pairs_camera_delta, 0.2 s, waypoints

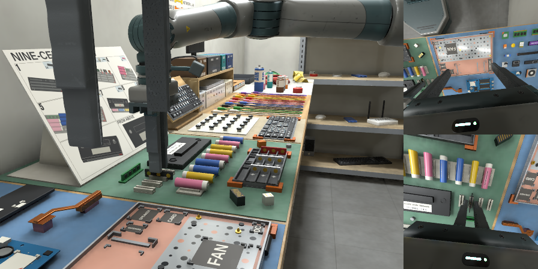R -89 61 715, 1 97 26, -31 25 -92, 18. L -68 -21 323, 1 97 26, -28 25 -93, 128. Base. Camera 277, -1 -97 -26

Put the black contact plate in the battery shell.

R: position x=+0 y=+7 z=+1 rotation rx=+0.0 ry=+0.0 rz=+0.2 | L: position x=+0 y=+0 z=+0 | base forward=+0 left=+0 turn_left=+0.0
